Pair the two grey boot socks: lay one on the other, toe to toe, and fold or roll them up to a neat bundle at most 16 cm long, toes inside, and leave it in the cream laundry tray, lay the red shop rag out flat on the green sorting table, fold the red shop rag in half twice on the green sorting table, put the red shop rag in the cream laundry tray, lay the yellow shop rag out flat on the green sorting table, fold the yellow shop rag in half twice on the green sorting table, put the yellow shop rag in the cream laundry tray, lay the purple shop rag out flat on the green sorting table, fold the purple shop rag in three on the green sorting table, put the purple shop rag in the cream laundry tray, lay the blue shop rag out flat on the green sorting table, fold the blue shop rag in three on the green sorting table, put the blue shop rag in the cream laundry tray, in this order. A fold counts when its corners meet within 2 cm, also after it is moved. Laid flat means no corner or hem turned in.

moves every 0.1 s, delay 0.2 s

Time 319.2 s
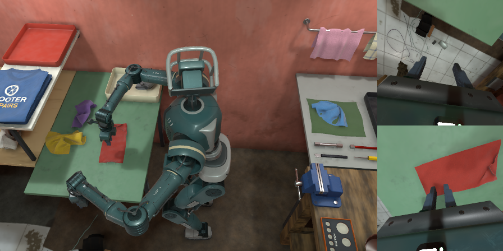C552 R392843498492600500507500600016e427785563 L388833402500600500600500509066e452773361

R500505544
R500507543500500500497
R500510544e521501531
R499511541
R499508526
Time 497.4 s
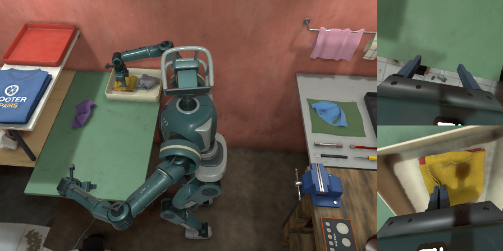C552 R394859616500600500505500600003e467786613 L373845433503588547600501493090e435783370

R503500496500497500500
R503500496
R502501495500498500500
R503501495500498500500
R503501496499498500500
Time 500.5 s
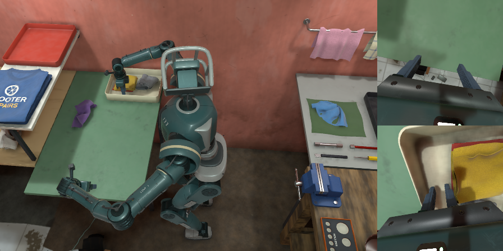C552 R396856600500600497500503600023e468786613 L373845433503588547600501493090e435783370

R488488506501502500500e492495497
R485489509501503500512
R480488512501503500500
R477488514501502500512
R473489517501502500500
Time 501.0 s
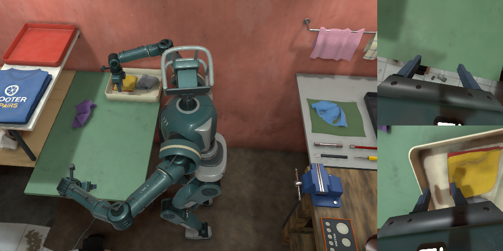C552 R391849602500600498504502600053e465783612 L373845433503588546600500493090e435783370

R474490517502502500500
R483494511
R494498504
hold
hold
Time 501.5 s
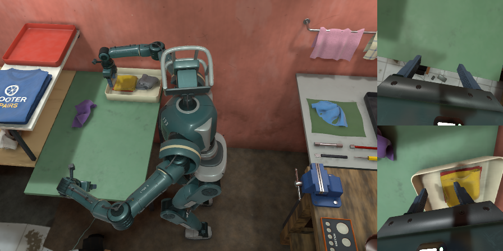C552 R379844609500600500507500600065e454783606 L373845433503588547600501493090e435783370

R497495496501493501497
R494489492501487502495
R492485490501484503500
R492486490501483503500
R492487489501483503500
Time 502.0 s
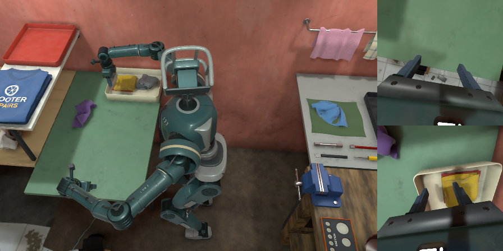C552 R378841608498600501498499600060e453782606 L373845433503588547600501493090e435783370

R493488489502483502495
R493488490502483502500e498493499 Le499500500
R492489489501483503500e499494499
R493491490501484503500e499495499 L500500500
R493492490501484503496
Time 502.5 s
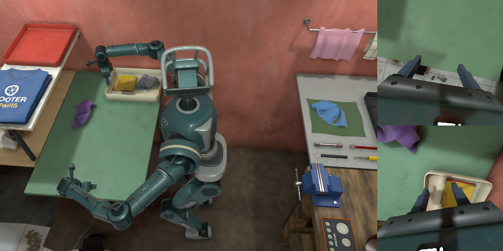C552 R374834602493600502467495594055e452780605 L373845433503588546600500493090e435783370

R493493489501484502500
R493495489502483502500
R493497489503483502500
R493498489503484502500
R493499489503484502500
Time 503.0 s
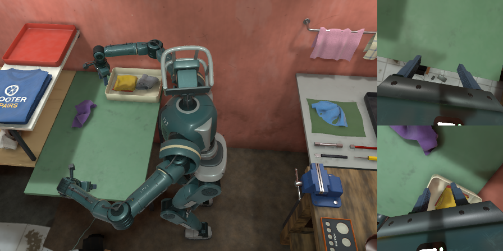C552 R370830596488599502440491580051e451778604 L373845433503588547600500493090e435783370

R493499489504484502500
R493499489505484502500
R493499488505484502500
R494499488505484501500
R494499489505484501500
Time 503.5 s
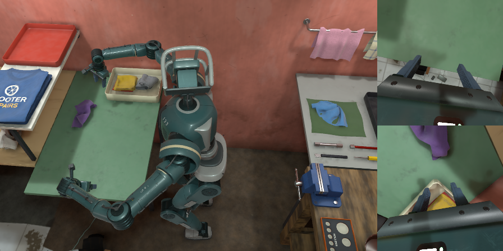C552 R367829590483598504420484558051e449778603 L373845433503588547600501493090e435783370

R494500489505484502500
R493500488504484502500e497495497
R493500488504484501500e496495496
R493498488505484501500e496497496
R494499489505484502500e496500497
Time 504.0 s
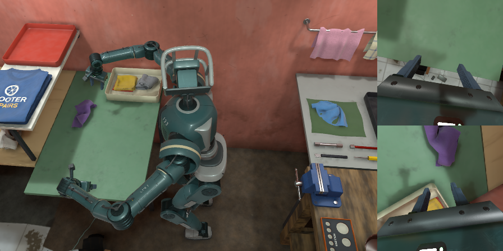C552 R363829584478597508407477530051e447777601 L373845433503588546600501493090e435783370

R494499489505484502500
R493500489505484501500
R492500488505484501500
R493500489504484502500
R493500489504484502500
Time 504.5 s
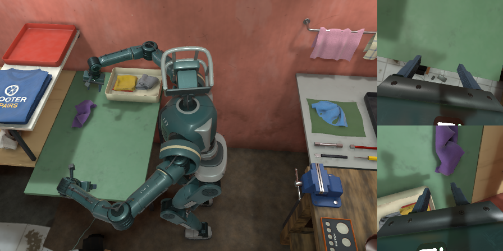C552 R360829578473596509404473499051e444777599 L373845433503588547600501493090e435783369

R493500490505484502500
R492500490505485501500
R492500490507486500500
R491501490509487498497
R491502490510487497500
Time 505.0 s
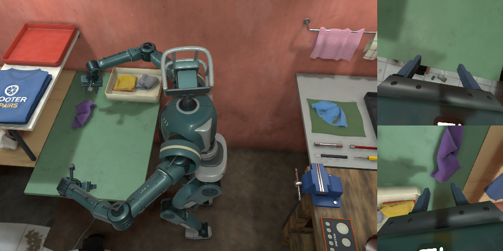C552 R356829572468594509409472468051e442777597 L373845433503588547600501493090e435783369

R491502491511488497500
R491503491512488497500
R490505491512488497500
R490506492511488497500
R490507492511488497500
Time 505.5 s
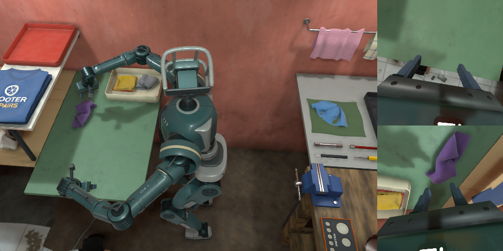C552 R351830567469593519419485444048e435776589 L373845433503588546600501493090e435783369

R490507492512489497500
R489507491512489497497e489498481
R489508492511488497500
R488508492511488497500
R489509492511488497500
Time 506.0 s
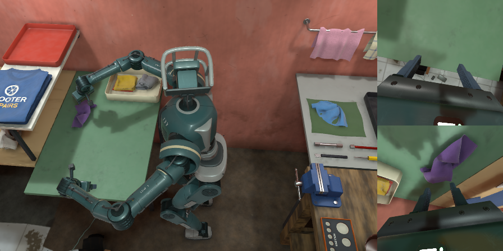C552 R346833562469589532433503426045e429776579 L373845433503588547600501493090e435783369

R489508493511489497500
R493505496507493498500
R498502498
hold
hold
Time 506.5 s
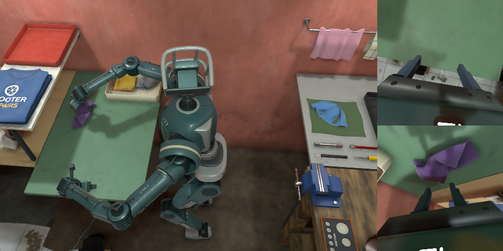C552 R340837559466584542449521417045e424778570 L373845433503588547600500493090e435783370

R497506506497495501505
R494513511494489502511
R493516515492486503500
R494516512492486502505
R494514510492487502500
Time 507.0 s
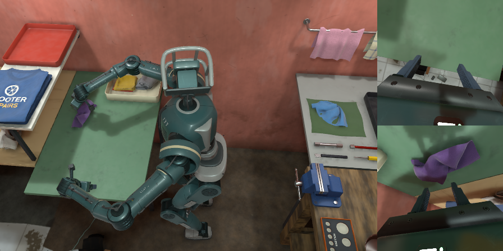C552 R339840561462585536455517412056e426779574 L373845433503588547600501493090e435783370

R493514508492487502504
R493513507493488503500
R494512504495491502500
R494511502497495501500
R494512501
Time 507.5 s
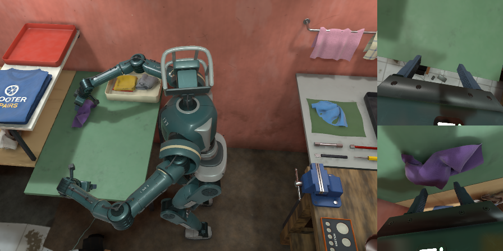C552 R335848566452587513478503403065e431785583 L373845433503588547600501493090e435783370

R493511501
R494511501500500500497
R494509500
R495509500
hold
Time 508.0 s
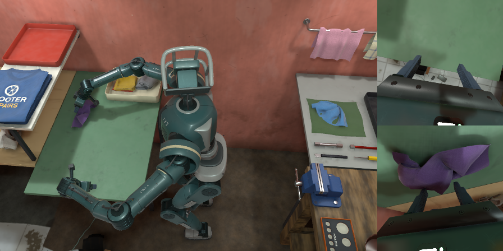C552 R332854567451587509482500402064e430789581 L373845433503588547600501493090e435783370

R499502500
hold
hold
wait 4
R495499501500500500506
R491498501
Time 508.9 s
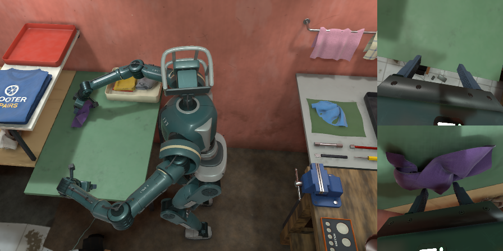C552 R331856567451587509482500402062e429791578 L373845433503588547600501493090e435783370

R491500500
R494501500500500500492
R496502501
R497502500
R498502500
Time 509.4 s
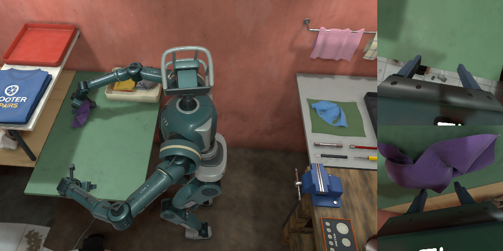C552 R327856568451587509482500402063e427792574 L373845433503588547600501493090e435783370

hold
hold
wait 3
R501501501500500500492
R501502501500500500483
R502503501
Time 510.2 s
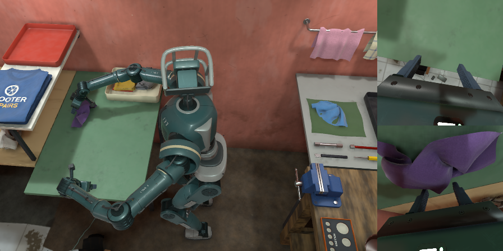C552 R327857567451587509482500402060e426792573 L373845433503588547600501493090e435783370

R501502501500500500485
R501501501
R501501500
hold
hold
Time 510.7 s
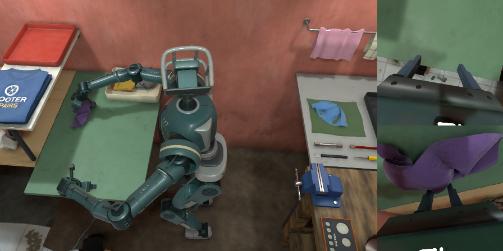C552 R327858568451587509482500402035e427793573 L373845433503588547600501493090e435783370

R500500501500500500493
hold
hold
hold
R501500500500500500493
hold
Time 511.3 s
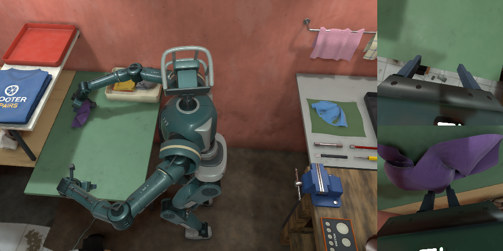C552 R328858568451587509482500402028e427793574 L373845433503588547600501493090e435783370

hold
hold
R500500500500500500493
hold
hold
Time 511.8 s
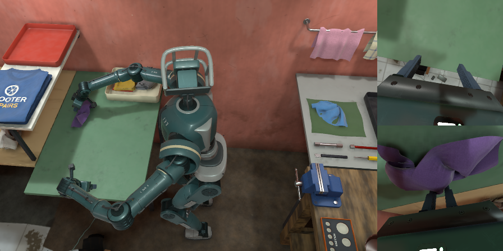C552 R328858568451587509482500402021e427793574 L373845433503588547600501493090e435783370

hold
R500500500500500500495
hold
R500500500500500500495
R500500500500500500495
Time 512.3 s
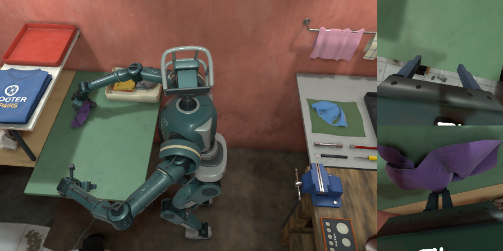C552 R328858568451587509482500402010e427793574 L373845433503588547600501493090e435783370

hold
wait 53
R508490497500498501500e506488515
R515480495500497503500
R519474493501496503500
R519474490501496503500
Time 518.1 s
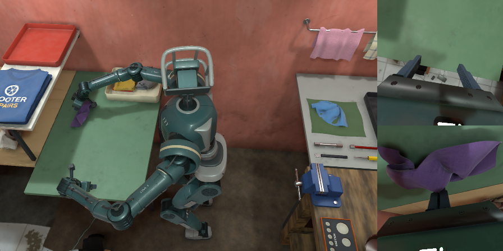C552 R329856567450586508483500401003e428791576 L373845433503588547600500493090e435783370

R519473488500495504500
R520472487500493505500
R521471484500491505500
R521470481500490506500
R521469478499490506500
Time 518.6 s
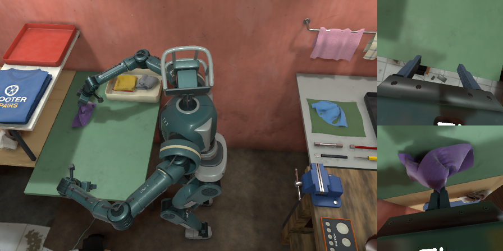C552 R339842562443582504492500400003e437782591 L373845433503588547600500493090e435783370

R521468476499491506500
R521469474500491506500
R520470473500490507500
R519471473499490506500e511489508
R518470473499491506500
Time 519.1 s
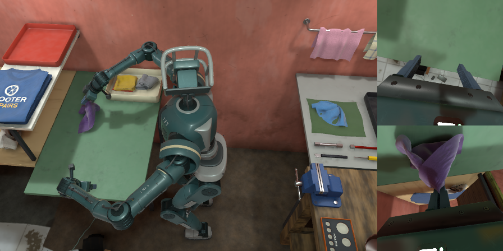C552 R350825550434575493510500400003e445777600 L373845433503588547600500493090e435783370

R517471470499491505500
R517472467498492505500
R516472465498492505500
R516472465498492505500
R514473466499491505500
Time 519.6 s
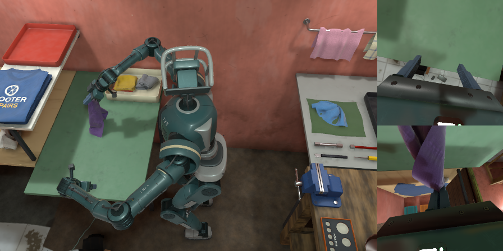C552 R360809535428567480526500403003e449772602 L373845433503588547600501493090e435783370

R512474468499491505500
R509476472498492505500
R508477477498493505500
R506479481498494504500
R504479484498495503500e498490496
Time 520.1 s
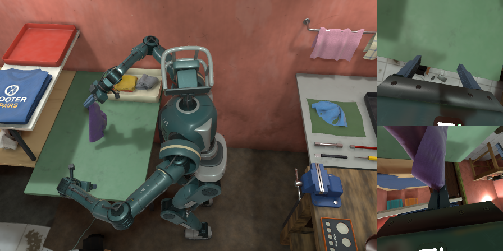C552 R368795518426559468540500408003e446768599 L373845433503588547600501493090e435783370

R503481487498496503500
R503482489498496503500
R502483490498496503500
R501484493498496503500
R500490496
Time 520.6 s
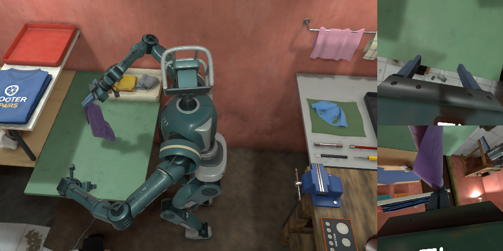C552 R370784509426553459548500412003e445764598 L373845433503588547600501493090e435783370

hold
R500500500500500501500
hold
hold
hold
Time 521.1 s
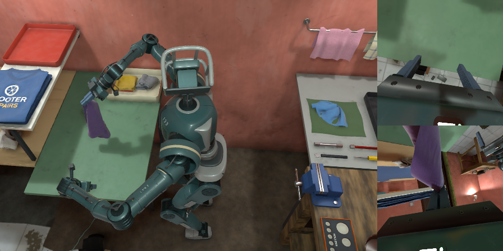C552 R370780507426550456551500414003e445763597 L373845433503588547600501493090e435783370

hold
hold
hold
hold
hold
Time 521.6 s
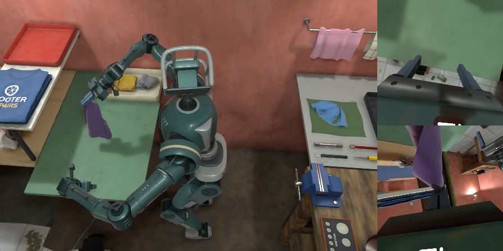C552 R370780507425550456551500414003e445763597 L373845433503588547600501493090e435783370

hold
hold
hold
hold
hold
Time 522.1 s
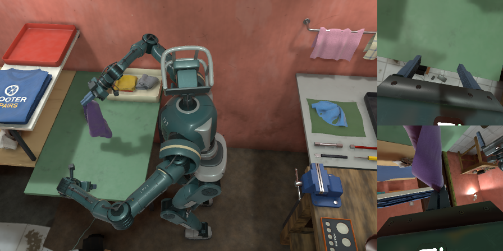C552 R370780507425550456551500414003e445763597 L373845433503588547600501493090e435783370

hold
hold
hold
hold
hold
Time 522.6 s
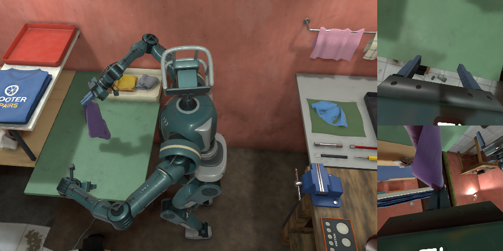C552 R370780507425550456551500414003e445763597 L373845433503588547600501493090e435783370

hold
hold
L500499509507500499497
L500497518514500498500
L500496521517500498496
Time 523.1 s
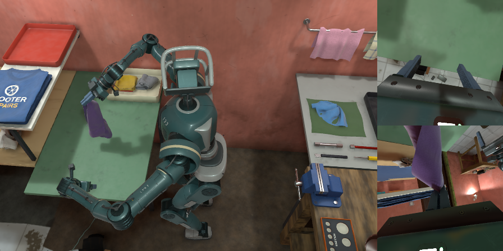C552 R370780507425550456551500414003e445763597 L373845433503588547600501493090e435783370

L500496521517500499493
L500496522516500499500
L500496522516500499497
L500496522517500499500
L500497521517500499496
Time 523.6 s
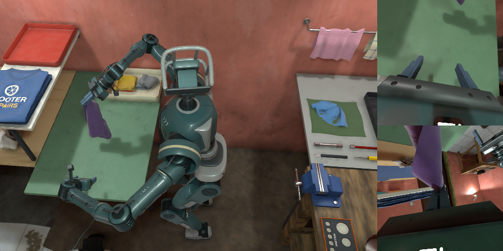C552 R370780507425550456551500414003e445763597 L373843444505572569600500493080e435789370

L500497521516500498500
L500496521516500498497
L500496522517500499500
L500497520516500499500e501525509
L500498512510500499500e501518507
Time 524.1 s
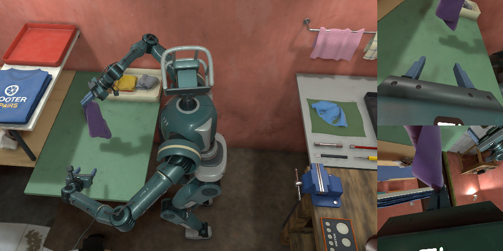C552 R370780507425550456551500414003e445763597 L373841455507548587600500492070e434798373

hold
hold
L500501500
L500501500
hold
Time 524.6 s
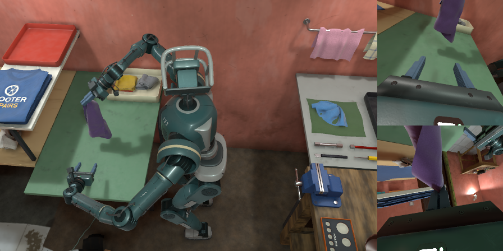C552 R370780507425550456551500414003e445763597 L373840461507534594600500492070e435805376

hold
R500495500 L504496508501502500500
R500489500 L507491517502504500497e498508506
R500486500 L509489521503505499500e498512509
R501486500 L509490519503505499500e497512510
R501486499 L508489519503504499500
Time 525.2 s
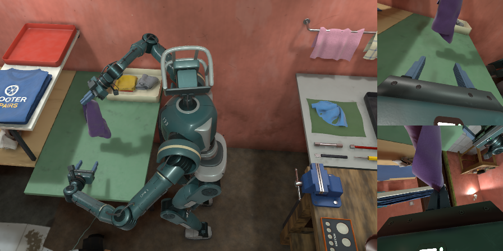C552 R370778507425550456551500414003e445763597 L374838464510533594599500490067e434806377

R500486500 L508489520503504499496
R499486500 L508488520504505500500
R500487500 L508488520504505500500
R500487500 L508489519503504499500
R500486500 L508489520503505499497
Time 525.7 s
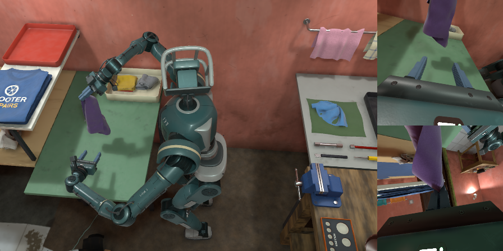C552 R370770507425550456551500414003e446759596 L379832475518527594598500481063e431810382

R500486500 L508489520503505500500
R500488500 L508490518503504500500
R500492500 L505494511
L502498504501501499500
hold
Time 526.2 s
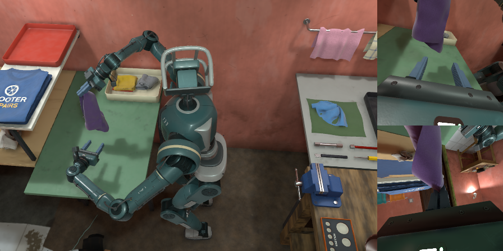C552 R370763507425550455551500414003e446757595 L383827485526522594596500473060e428811388

hold
hold
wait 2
L502503511500500500507e497499504
L505506522500500500513e495501510
L507507527
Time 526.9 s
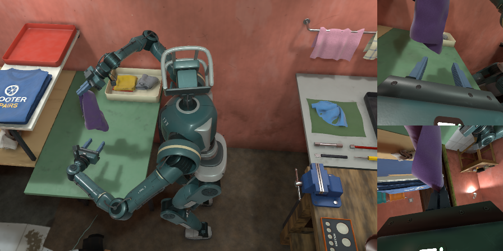C552 R371762507425549455551500414003e445756595 L383826486527521594596500472060e428812388

L507507526500500500507
L506507524
L506506523
L506506523
L507505523500500500497e495502513
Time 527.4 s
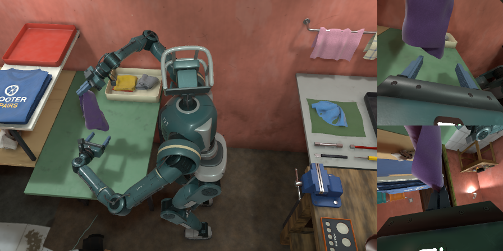C552 R371763507425550455551500414003e445756595 L386829499528520594596500472080e425814395

L506505522
L506504521500500501495
L505504517
L504503511
L502501505
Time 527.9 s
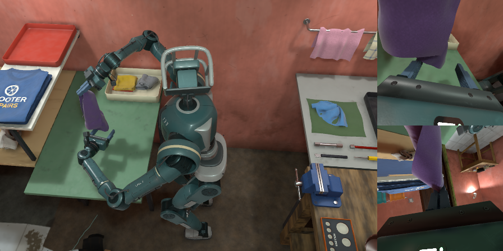C552 R370763507425550455551500414003e445756595 L389832511528520594596500472080e423816402

hold
L500500500
L500500500500500500491
hold
hold
